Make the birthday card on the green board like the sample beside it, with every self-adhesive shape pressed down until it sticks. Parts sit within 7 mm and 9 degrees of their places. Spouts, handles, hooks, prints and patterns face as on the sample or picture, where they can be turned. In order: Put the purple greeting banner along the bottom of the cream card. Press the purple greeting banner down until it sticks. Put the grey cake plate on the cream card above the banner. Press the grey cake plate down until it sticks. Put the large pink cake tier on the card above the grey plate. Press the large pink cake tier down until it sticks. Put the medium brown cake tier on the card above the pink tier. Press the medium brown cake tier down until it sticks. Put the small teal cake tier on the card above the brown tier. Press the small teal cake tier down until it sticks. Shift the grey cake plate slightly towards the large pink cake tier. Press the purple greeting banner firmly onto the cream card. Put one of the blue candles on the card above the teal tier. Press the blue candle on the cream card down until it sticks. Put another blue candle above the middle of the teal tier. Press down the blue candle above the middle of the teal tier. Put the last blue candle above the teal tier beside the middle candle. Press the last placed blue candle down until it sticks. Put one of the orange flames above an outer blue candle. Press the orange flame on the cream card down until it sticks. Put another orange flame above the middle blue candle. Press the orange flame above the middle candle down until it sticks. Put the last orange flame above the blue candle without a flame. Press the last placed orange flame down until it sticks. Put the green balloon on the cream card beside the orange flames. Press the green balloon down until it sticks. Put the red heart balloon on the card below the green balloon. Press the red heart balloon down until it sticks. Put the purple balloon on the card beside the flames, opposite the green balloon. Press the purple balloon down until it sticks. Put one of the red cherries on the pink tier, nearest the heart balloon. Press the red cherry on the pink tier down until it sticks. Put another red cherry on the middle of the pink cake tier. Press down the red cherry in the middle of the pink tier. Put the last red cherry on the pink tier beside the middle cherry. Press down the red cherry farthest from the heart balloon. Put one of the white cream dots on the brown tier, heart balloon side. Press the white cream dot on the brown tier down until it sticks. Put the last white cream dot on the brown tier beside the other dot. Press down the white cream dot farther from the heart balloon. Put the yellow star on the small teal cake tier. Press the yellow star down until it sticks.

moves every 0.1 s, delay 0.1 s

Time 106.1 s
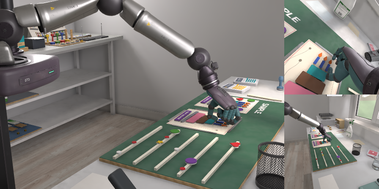C516 R562611543487599507586515452018t517524606i517569607m506543571r490540563l479540557e470508563

R494510503r500500502
R498513500
R498511500l500499501
hold
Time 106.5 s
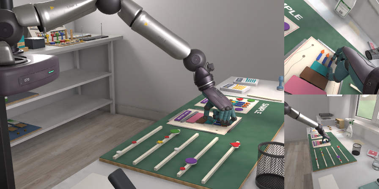C516 R560612544488599507586514451017t517524606i517568606m506543574r490540565l479540559e468507565

hold
Ri499503504
Ri499504504
Ri499504505
R496506501t499496500i498510505
R496497501i498511505
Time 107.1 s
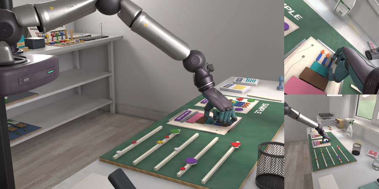C516 R560613544489599507586513451016t517524606i518567605m506543574r490540566l478539559e469508565

R493487500i497513505
R482481492500500500500i498512505
R467479483499501498500i499509503
R451482475498501496500i500499499
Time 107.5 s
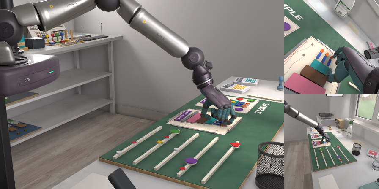C516 R556609543489599507586513451027t516520606i515581611m506543574r490540566l478539559e466501566

R440489471497501496500i501494497
R434495468497501496500i501493497
R433499467497501495500
R438502468497502495500
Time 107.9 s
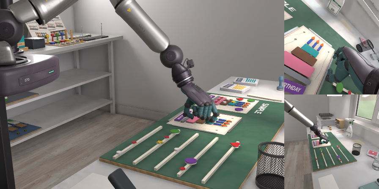C516 R537606533494600504586507450024t516520606i516574608m506543574r490540566l478539559e460487566

R445506472497502495500
R459510480497502496500
R473514487497501497500
R485513493498501498500
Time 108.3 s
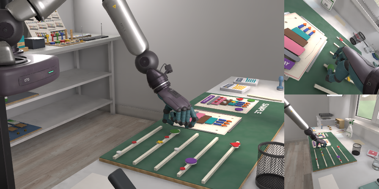C516 R524608526499600501586502448024t516520606i516574608m506543574r490540566l478539559e458482563

R493510497
R497506499
hold
hold
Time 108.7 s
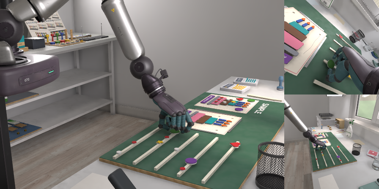C516 R522611525500600500585500448024t516520606i516574608m506543574r490540566l478539559e459484564

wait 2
Rt501503500i501495500
R499498499
Ri500495500
Rt500502500i500495500
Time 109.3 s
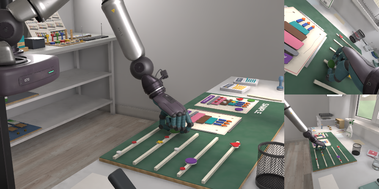C516 R522612525500600500585500448020t517522606i517570608m506543574r490540566l478539559e460485564

Rt500503500i500495500
Rt500503500i501495500
Rt500504500i500498500
Rt500499500
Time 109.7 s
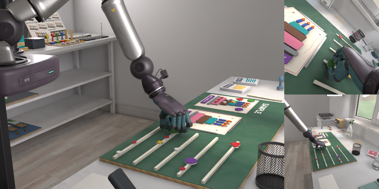C516 R522611525500600500585500448015t517524607i517566608m506543574r490540566l478539559e459484564

Rt500502499i500497499m500500499r500500499l501500499
Rt500503498i501496498m500500497r500500497l501500497
Rt500504499i501495498
Rm500500497r500500497
Rm500500497r500500497l501500497
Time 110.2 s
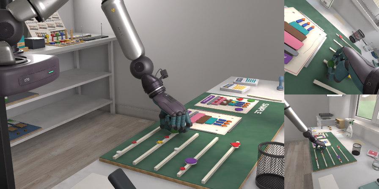C516 R522611525500600500585500448014t517525607i517566608m506543571r490540563l479539557e459484564

Rm500500497
Rm500500497r500500497
Rm500500497l500501498
hold
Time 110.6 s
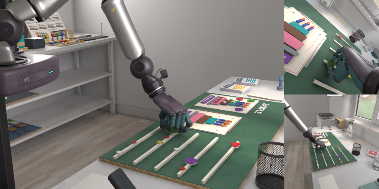C516 R522611525500600500585500448014t517525607i517566608m506543568r491540560l480539554e459484564

Rm500501498r499501499
hold
Rm500501499r499501499l500501499
R500496500
R502490501
R510485507r500502499
R522484515
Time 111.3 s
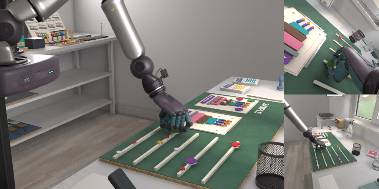C516 R522611525500600500585500448015t517525607i517566608m506544565r490541558l479541552e459484564

R537487525t500502498i501496498r500501500
R549492533i501496499m500500501r500500501l500500501
R556495538m500500502r500499502l500500502
R559498541i500496499r500499502
